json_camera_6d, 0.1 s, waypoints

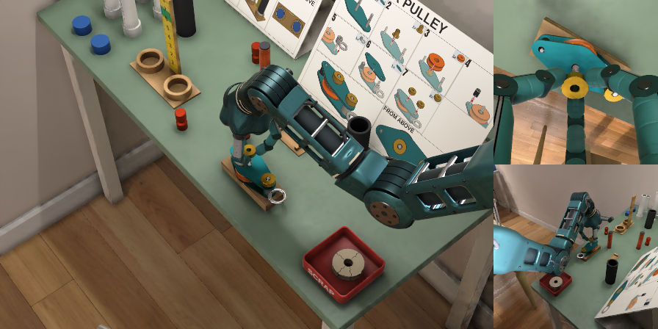R 5 -26 1556, 3 60 80, 61 62 -49, 21, tips 0 -20 151, 16 9 151, -16 9 150. Base. Camera 1316, -3 -60 -80
{"arm": {"position": [0.005, -0.026, 1.556], "rotation": [0.790, -0.503, 0.352, 0.613, 0.622, -0.487], "gripper": 0.021, "thumb": [0.000, -0.020, 0.151], "index": [0.016, 0.009, 0.151], "middle": [-0.016, 0.009, 0.150]}, "base": [0.000, 0.000, 0.000]}

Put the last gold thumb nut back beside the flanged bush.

{"arm": {"position": [0.005, -0.025, 1.559], "rotation": [0.794, -0.496, 0.352, 0.608, 0.626, -0.489], "gripper": 0.007, "thumb": [0.000, -0.013, 0.148], "index": [0.007, 0.004, 0.146], "middle": [-0.006, 0.003, 0.145]}, "base": [0.000, 0.000, 0.001]}
